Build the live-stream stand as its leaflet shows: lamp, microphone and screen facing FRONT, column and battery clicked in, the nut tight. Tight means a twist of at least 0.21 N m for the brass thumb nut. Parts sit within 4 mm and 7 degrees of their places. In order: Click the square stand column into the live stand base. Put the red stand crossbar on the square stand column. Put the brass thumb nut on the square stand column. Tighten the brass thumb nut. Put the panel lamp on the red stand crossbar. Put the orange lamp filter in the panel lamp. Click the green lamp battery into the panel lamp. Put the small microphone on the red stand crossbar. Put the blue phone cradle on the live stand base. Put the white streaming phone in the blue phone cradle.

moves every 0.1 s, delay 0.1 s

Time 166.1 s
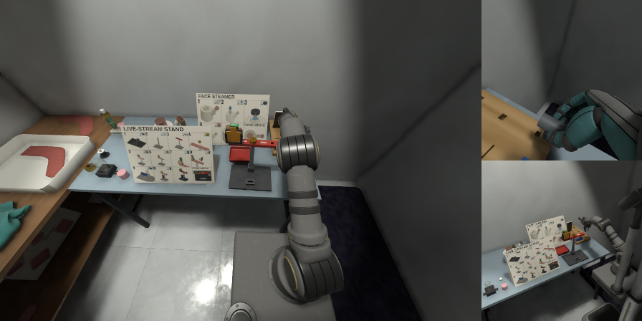C551 R571633407502589546600500495017t513523604i520553605m505552606e529563313 E502552

R462448468
R459452466
R455457465
R453462463500501500500
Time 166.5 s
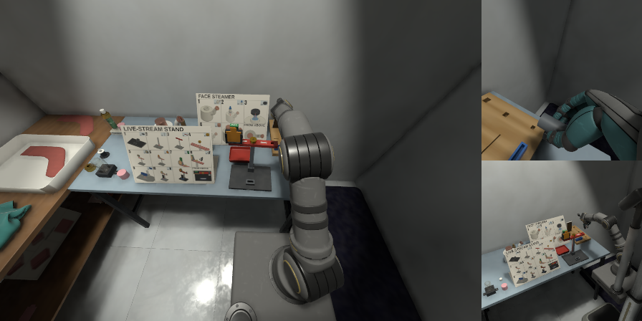C551 R559616397502589546600500495017t513523604i520553605m505552606e526552300 E502552

R450469462
R449476461
R452488464
R459499469
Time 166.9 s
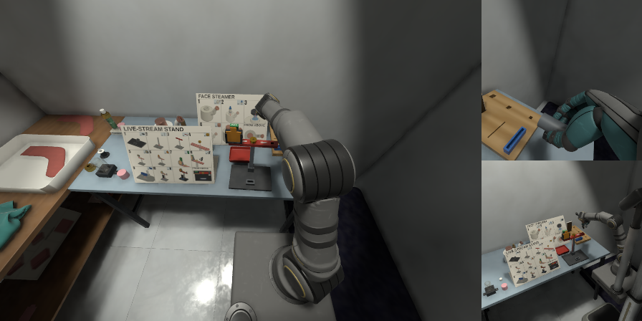C551 R543605386502588547600500494017t513523604i520553605m505552606e525545288 E502552

R473509479
R485514489
R495512496
hold
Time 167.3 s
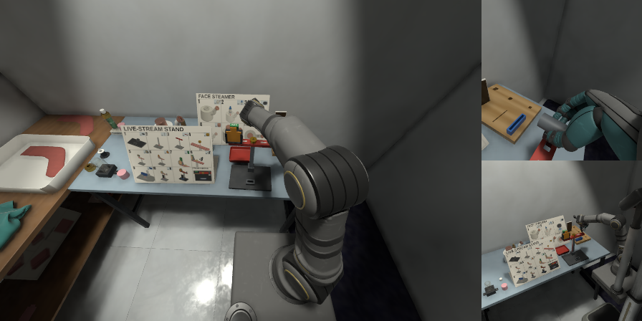C551 R533606378503588547600500494017t513523604i520553605m505552606e525543283 E502552

hold
hold
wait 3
R501502500501501501500
R501505501501502501500
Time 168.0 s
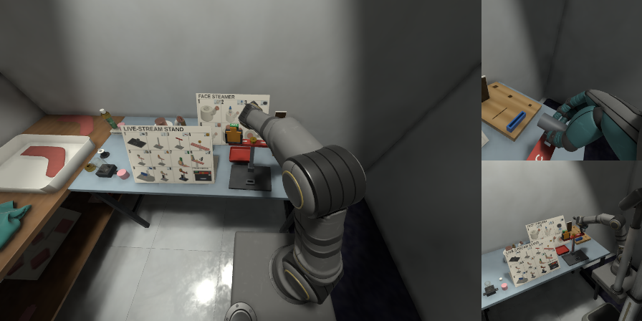C551 R532608377503589546600500494017t513523604i520553605m505552606e525543283 E502552

R501506501
R501506501
R501506500
R501505500
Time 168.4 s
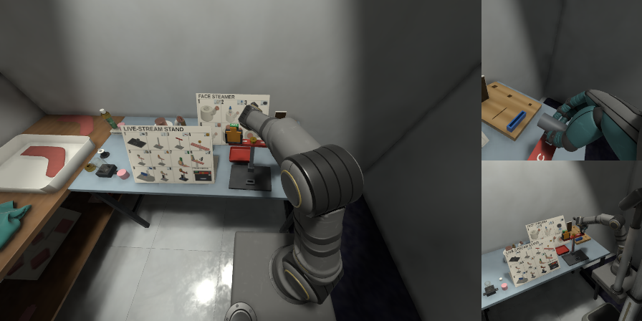C551 R532609378503588547600501493017t513523604i520553605m505552606e524544284 E502552

R500504500
hold
hold
hold
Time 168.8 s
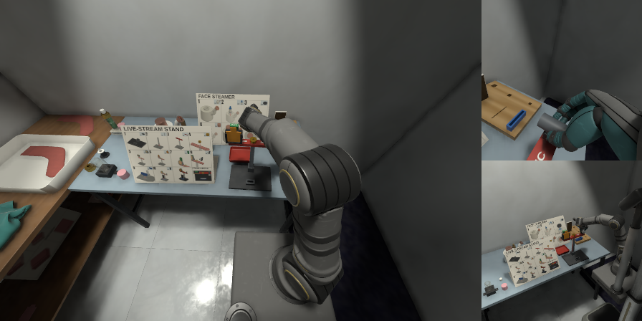C551 R532611378503588547600501492017t513523604i520553605m505552606e524544284 E502552

Rt502513497i499493498
hold
R501501500
R501504500
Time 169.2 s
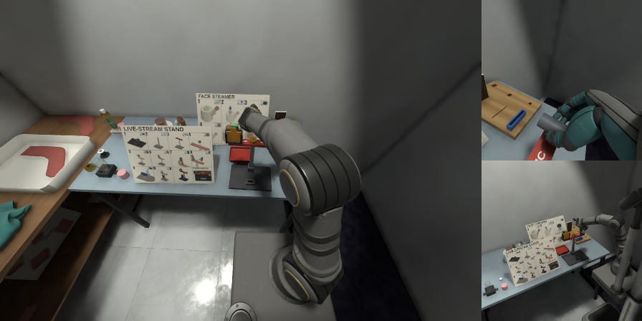C551 R532611378503588547600501492017t514523605i520552605m505552606e524544284 E502552

R501506500
R501507501
R501505501
hold
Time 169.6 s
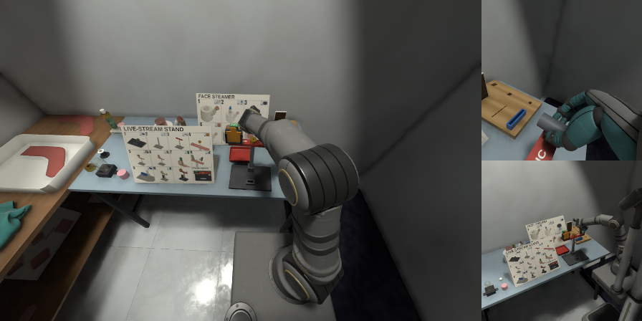C551 R532613378503588547600501492017t514523605i520552605m505552606e524544285 E502552

R501501500
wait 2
Rt500507498i499497499m500496498
R500500501t499500500i500499500m500499500
Rt500499500i500501500m500501500
Rt500499500i500502500m500502500
R500499500t500498500i500503500m500502500
R500498500t500497500i500503500m500503500
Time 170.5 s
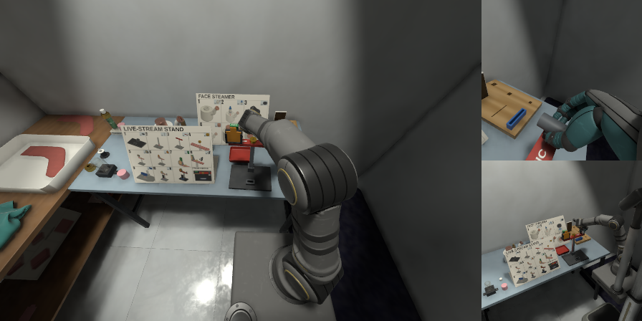C551 R532613378503588547600501492020t514521605i520554605m506553606e523544285 E502552

R500491500t500493500i500508500m500510500
R501483500t500499500i500502500m500504500
R501474501500498500500t499496500i500506500m500507500
R502469501500494500500t499494500i500508500m500507500
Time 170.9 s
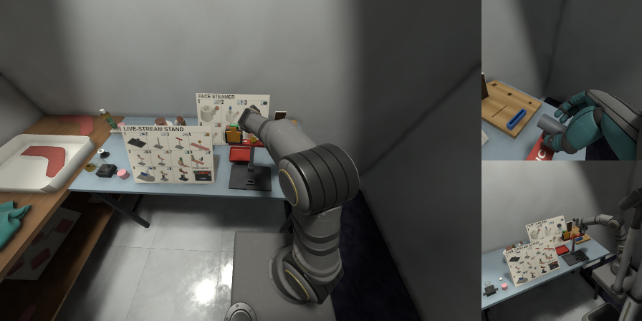C551 R532612378503588547600501492030t514517605i520559605m506559606e524544284 E502552

R503473502500487500500
R505479504500481500500
R508486508500478500500
R511489513500476500500
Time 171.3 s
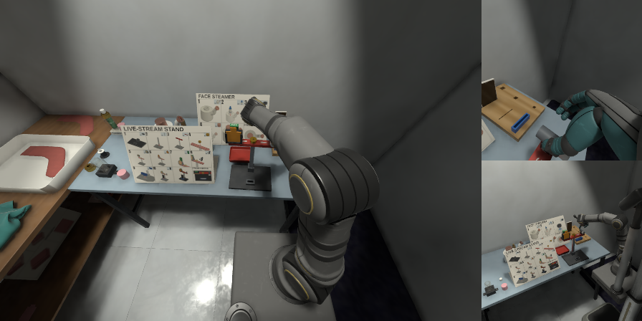C551 R532603378498588547600501503043t513511605i520567605m506567606e527542280 E502552

R513493519500476500500m500500499
R515497524500475500500
R517503529500475500500
R518509532500475499500
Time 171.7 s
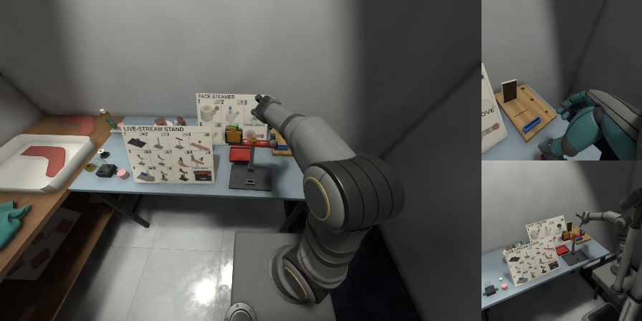C551 R535601383485589544596501529044t512511605i520568605m506567605e531541278 E502552

R520515534500475499500
R521521534500475500500
R522526533501475500500
R523531532501475500500
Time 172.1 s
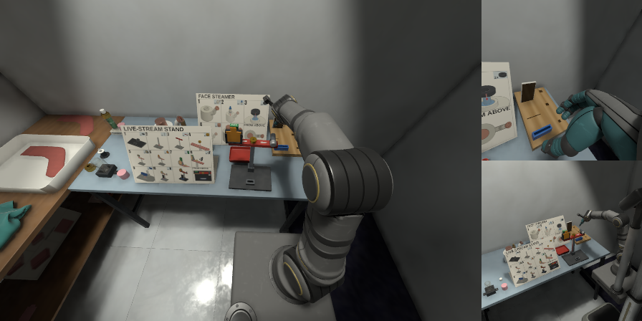C551 R540604393475589538584501554045t512510605i520568605m506567605e532542283 E502552

R524536531501475500500
R524540530501475500500
R524544528501476501500
R523547525501476501500
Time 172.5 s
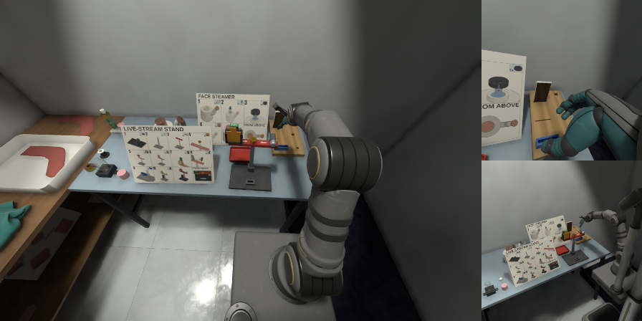C551 R547615402466589529566501575045t512510605i520568605m506567605e539547294 E502552

R522549523501476501500
R520551521501475501500
R518554520501475501500
R515556518501475501500
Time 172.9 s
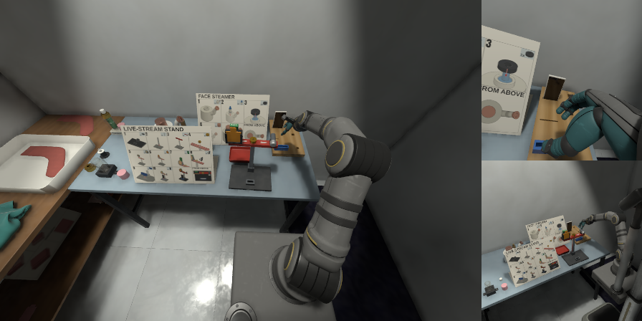C551 R553629409461590520547501588045t512510605i520568605m506567605e556558304 E502552

R512557516501476501500
R509555514501477501500
R507547510501481501500
R505536507501486501500
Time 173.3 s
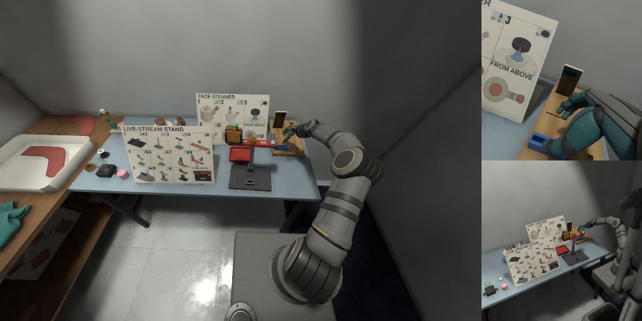C551 R557646414456590509521500598045t512510605i520568605m506567605e570578312 E502552

R503522504
hold
R500504501500499500500
hold
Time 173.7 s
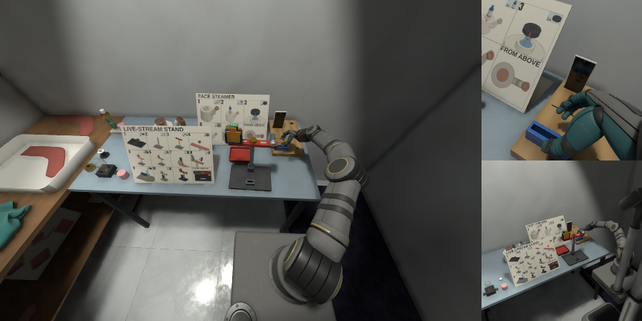C551 R558657416455589503506500600045t512510605i520568605m506567605e572590316 E502552

hold
hold
R499506499500499500500t500501500i500499500
R498514499t500506499i500497500m500498500
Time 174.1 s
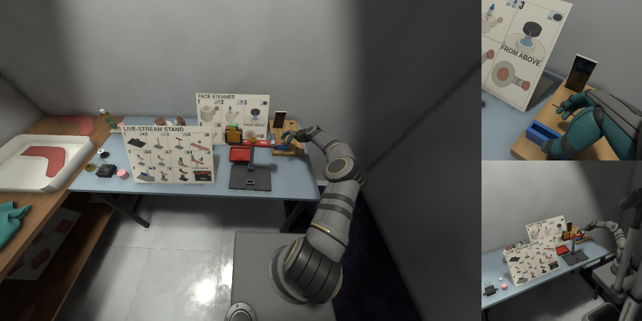C551 R558658416455589503506500600045t512510605i520568605m506567605e572590316 E502552

R498520500t500502500i500498500
R498523500t500505500i500495500m500495500
R499520500t500504500i500495500m500495500
R500516500t500505500i500495500m500495500
